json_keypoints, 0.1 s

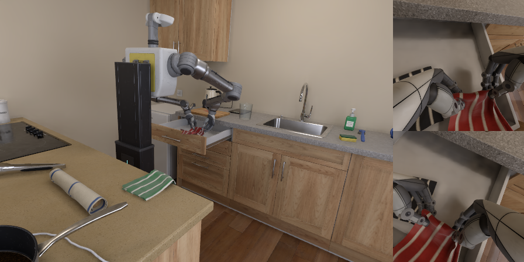R 533 -82 871, -68 23 -70, 71 -3 -70, 0, tips 17 42 134, 25 58 135, 6 58 135, -11 53 132. L 526 6 861, -58 -57 -58, -72 3 70, 0, tips 18 -44 133, 25 -59 135, 7 -59 135, -11 -54 132. Base. Camera -1019 -1088 1400, 79 55 -28, 58 -82 4
{"right": {"points": [614.2, -109.6, 955.2, 525.8, -81.8, 878.3, 540.1, -82.4, 864.3], "thumb": [17.2, 42.1, 134.1], "index": [25.2, 58.2, 135.3], "middle": [6.4, 58.0, 135.1], "ring": [-11.1, 52.9, 131.7]}, "left": {"points": [596.5, 74.4, 930.2, 519.3, 6.2, 867.8, 533.6, 5.7, 853.9], "thumb": [17.6, -44.4, 133.2], "index": [25.1, -59.1, 135.1], "middle": [6.9, -59.5, 135.2], "ring": [-11.2, -53.5, 131.6]}, "base": [0.0, 0.0, 0.000]}

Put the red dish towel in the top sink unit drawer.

{"right": {"points": [624.5, -110.0, 946.5, 536.5, -82.2, 869.2, 550.8, -82.7, 855.3], "thumb": [18.1, 48.0, 132.2], "index": [24.7, 55.6, 134.4], "middle": [6.3, 55.5, 134.0], "ring": [-11.1, 52.8, 131.7]}, "left": {"points": [606.6, 74.0, 921.5, 529.7, 5.8, 858.7, 544.1, 5.4, 844.8], "thumb": [17.6, -52.3, 131.1], "index": [23.9, -53.3, 132.9], "middle": [6.6, -55.8, 133.4]}, "base": [-0.1, 0.1, 0.000]}
